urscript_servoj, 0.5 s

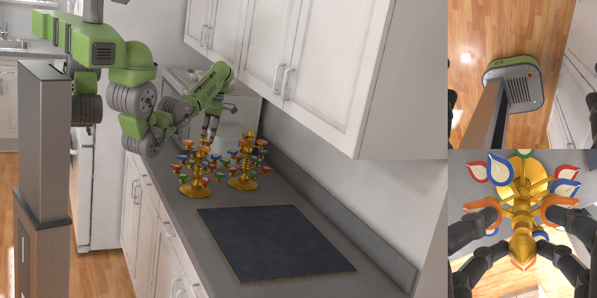R joints -25 25 74 17 76 -161 -131, 539 39 253, -6 5 -100, -64 -77 1, 42, tips 18 -29 147, 18 29 147, -18 19 146, -18 -20 146. L joints 76 -41 95 57 123 145 -146, 165 533 127, 0 0 -100, 98 -21 0, 126, tips 18 74 147, 18 -74 147, -18 -74 147, -18 74 147. Torso joints 832. Base. Camera -548 -1490 893, 57 74 -35, 81 -57 13
servoj([-0.4411, 0.4312, 1.2901, 0.2933, 1.3335, -2.8174, -2.2819]) # right
rq_move(171) # right
set_thumb([0.018, -0.029, 0.147]) # right
set_index([0.018, 0.029, 0.147]) # right
set_middle([-0.018, 0.019, 0.146]) # right
set_ring([-0.018, -0.020, 0.146]) # right
servoj([1.3314, -0.7197, 1.6622, 0.9991, 2.1399, 2.5245, -2.5425]) # left
rq_move(0) # left
set_thumb([0.018, 0.074, 0.147]) # left
set_index([0.018, -0.074, 0.147]) # left
set_middle([-0.018, -0.074, 0.147]) # left
set_ring([-0.018, 0.074, 0.147]) # left
set_torso([0.832])
set_base([0.000, 0.000, 0.0000])

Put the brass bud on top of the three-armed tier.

servoj([-0.4411, 0.4205, 1.2713, 0.3213, 1.3222, -2.8049, -2.2935]) # right
set_middle([-0.018, 0.003, 0.140]) # right
set_ring([-0.018, -0.003, 0.140]) # right
servoj([1.3305, -0.7178, 1.6615, 0.9974, 2.1394, 2.5245, -2.5417]) # left
set_base([0.000, 0.000, 0.0002])
